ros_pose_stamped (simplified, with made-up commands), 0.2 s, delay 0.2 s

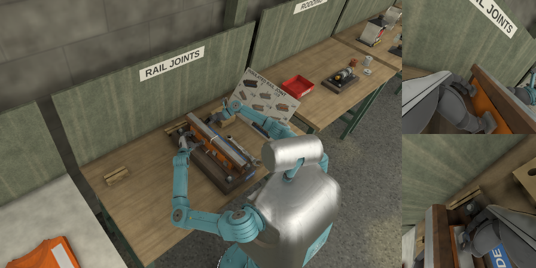R 709 -112 112, -9 98 -16, 65 -6 -75, 10, tips 10 28 124, 17 61 126, 7 45 62. L 664 -8 113, 3 -94 -34, -100 -3 0, 72, tips 15 -4 124, 24 -90 125, 6 -90 125. Base. Camera -112 736 1329, 47 -48 -74, -64 -76 8
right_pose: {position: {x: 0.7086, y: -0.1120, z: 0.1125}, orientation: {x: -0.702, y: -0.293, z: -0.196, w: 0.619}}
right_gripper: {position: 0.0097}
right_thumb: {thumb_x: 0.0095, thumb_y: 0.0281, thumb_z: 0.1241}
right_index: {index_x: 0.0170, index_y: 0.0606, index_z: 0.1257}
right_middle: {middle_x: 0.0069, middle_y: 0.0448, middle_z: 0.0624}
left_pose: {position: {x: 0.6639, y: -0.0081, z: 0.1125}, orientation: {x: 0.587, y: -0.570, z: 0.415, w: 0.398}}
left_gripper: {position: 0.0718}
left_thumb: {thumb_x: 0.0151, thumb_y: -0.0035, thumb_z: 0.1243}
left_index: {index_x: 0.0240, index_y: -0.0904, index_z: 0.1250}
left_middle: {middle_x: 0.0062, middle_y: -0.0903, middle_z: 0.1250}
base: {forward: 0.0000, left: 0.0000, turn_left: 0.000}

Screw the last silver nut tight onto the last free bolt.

right_pose: {position: {x: 0.7075, y: -0.1121, z: 0.1134}, orientation: {x: -0.701, y: -0.289, z: -0.193, w: 0.623}}
right_gripper: {position: 0.0170}
right_thumb: {thumb_x: 0.0102, thumb_y: 0.0218, thumb_z: 0.1241}
right_index: {index_x: 0.0159, index_y: 0.0672, index_z: 0.1252}
right_middle: {middle_x: 0.0069, middle_y: 0.0448, middle_z: 0.0644}
left_pose: {position: {x: 0.6642, y: -0.0101, z: 0.1128}, orientation: {x: 0.589, y: -0.568, z: 0.416, w: 0.397}}
left_gripper: {position: 0.0710}
left_thumb: {thumb_x: 0.0180, thumb_y: -0.0038, thumb_z: 0.1239}
left_index: {index_x: 0.0239, index_y: -0.0900, index_z: 0.1253}
left_middle: {middle_x: 0.0062, middle_y: -0.0905, middle_z: 0.1250}
base: {forward: 0.0000, left: -0.0001, turn_left: 0.000}
